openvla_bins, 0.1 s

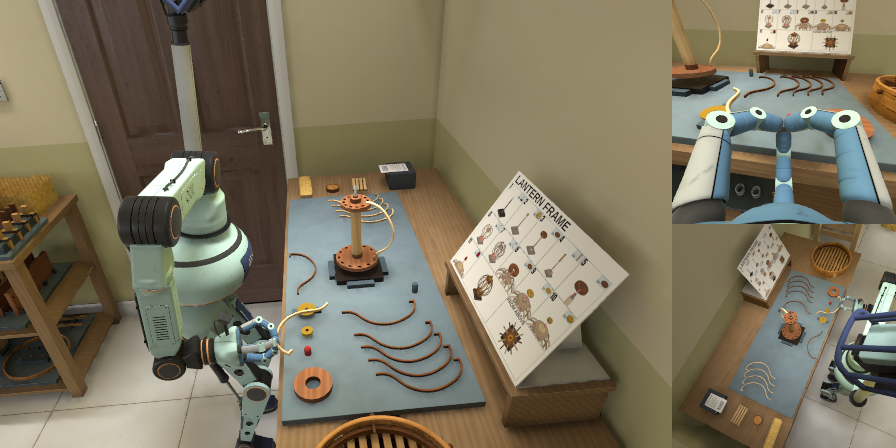R -137 275 1062, 98 -14 15, 20 84 -50, 6, tips 0 -10 131, 9 4 131, -12 6 132. Base. Camera 851, -5 -85 -52

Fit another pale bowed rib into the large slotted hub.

136 113 128 111 116 119 0 128 128 128 128 128 128 128 128 128 128 128 128
